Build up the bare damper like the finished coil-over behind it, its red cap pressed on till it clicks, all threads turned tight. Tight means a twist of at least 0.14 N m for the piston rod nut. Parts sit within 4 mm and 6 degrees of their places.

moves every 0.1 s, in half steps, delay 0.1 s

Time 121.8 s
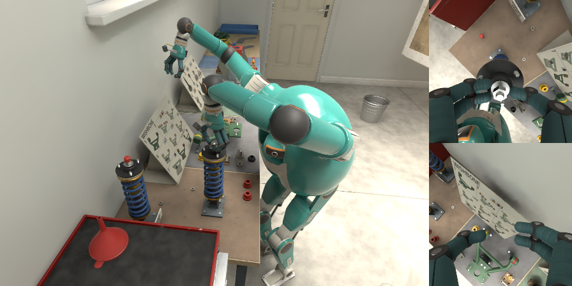C536 R446620556470593478441500581042t500470629i512529630m488529630e516609600 L496643442500600500422500563026t500522630i512479631m488479631e542579383

L500498500500380500500
L501500502500382500500
L501500502500382500500e516466523
L500500500500380500500
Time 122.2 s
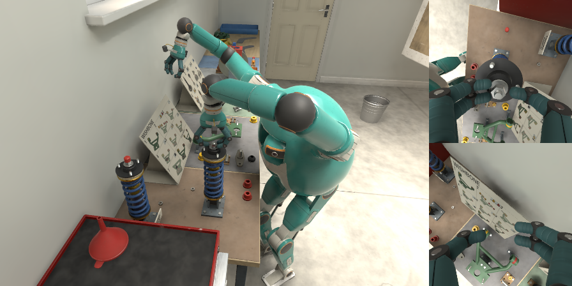C536 R446620556470593478441500581042t500470629i512529630m488529630e516610600 L496643442500600500402500479026t500522630i512479631m488479631e545573387

L500498500500380500500
L500500500500382500500
L500500500500382500500e518466532
L501500502500382500500
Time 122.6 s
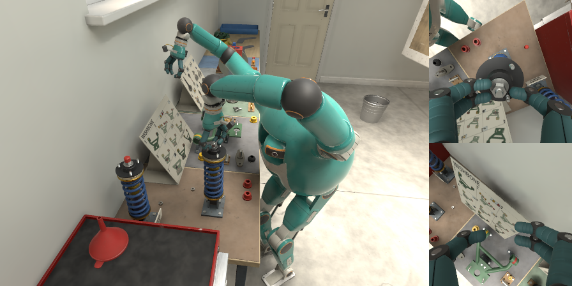C536 R446620556470593478441500581042t500470629i512529630m488529630e516609600 L495643442500600500455500411026t500522630i512479631m488479631e549566392

L500498503500380500500
L498500501502388499500
L500500500502430499500
L502500499500476500500
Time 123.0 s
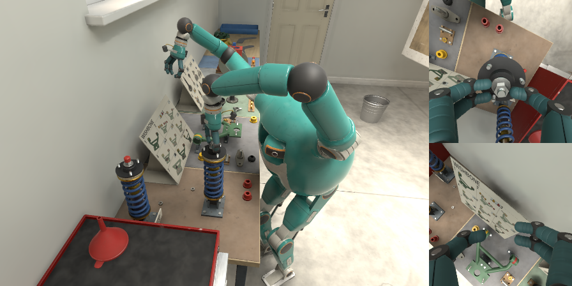C536 R446620556470593478441500581042t500470629i512529630m488529630e516609600 L495643442500600500536500407026t500522630i512479631m488479631e552560398

hold
hold
Lt500496500i500504500m500504500
Lt500495500i500505500m500505500
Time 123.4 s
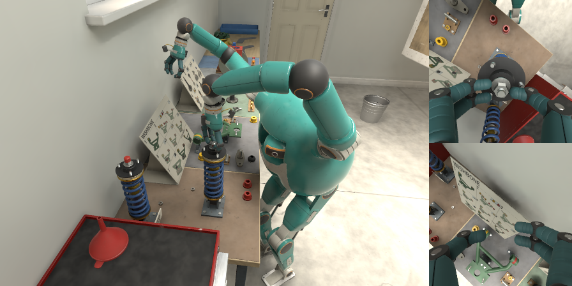C536 R446620556470593478441500581042t500470629i512529630m488529630e516609600 L496642442500600500539500408025t500522630i512480631m488479631e553560398

Li500505500m500505500
Lt500502500i500505500m500505500
Li500505500m500505500
Li500505500m500505500
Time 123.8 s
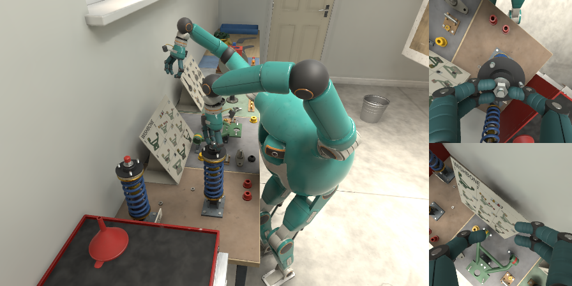C536 R446620556470593478441500581042t500470629i512529630m488529630e516609600 L496642442500600500539500408018t500521630i512486631m488486631e553560398

Lt500497499i500501499m500501499
Lt500490496i500505497m500505497
Lt500484492i500510494m500510494
Lm500509495
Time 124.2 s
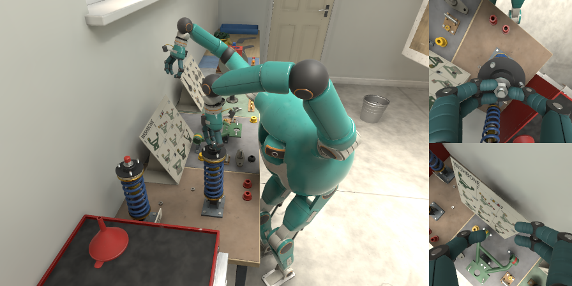C536 R446620556470593478441500581042t500470629i512529630m488529630e516609600 L496643442500600500539500408011t500517629i512488630m488490629e553560398

L500500503500508500500t500487492i500511494m500509495
L500500503500548500500t500486491i500513493m500509495e483526470
L501500502500592500500t500484490i500514492m500509495e469550446
L500498500500614500500
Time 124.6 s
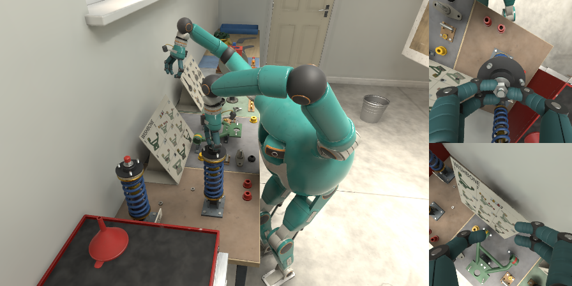C536 R446620556470593478441500581042t500470629i512529630m488529630e516609600 L495643442500600501506501400008t500515628i512488630m488493628e549566392

L502498499498620501500t500483490i500517491m500510495
L502500499498618501500t500484491m500509496
L502500499500618500500t500486492i500517492m500504499
L502500496500618500500t500488493i500515493m500501501
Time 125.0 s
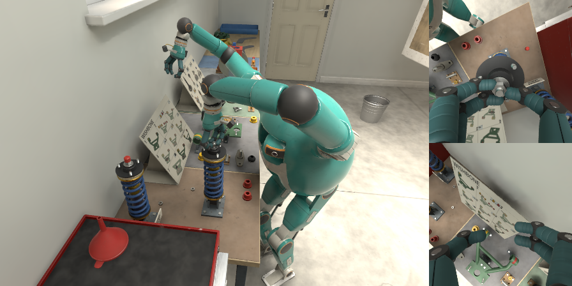C536 R446620556470593478441500581042t500470629i512529630m488529630e516609600 L495643443500600500427500432005t500514628i512486630m488498626e545574386

L502500496500618500500t500490494i500514493m500499501
L501502494500618500500t500492495i500513494m500498501e489528483
L501502492500618500500t500493496i500512495m500497502
L500502490500618500500t500494497i500511495m500497502
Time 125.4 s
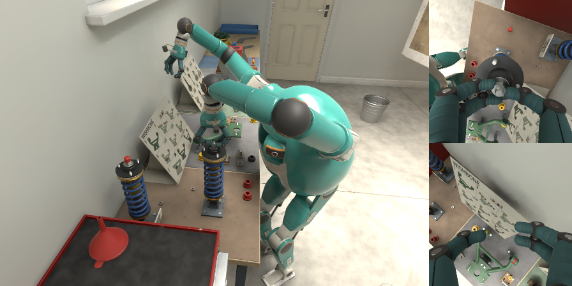C536 R446620557470593478441500581042t500470629i512529630m488529630e516610600 L496642443501600500401500514006t500514629i512486631m488496628e541580383

L497502490500618500500t500495497m500497502
L497502490501618502500e490528485
L494502489501616502500m500497502e496518488
L492504491500616500500e494518492
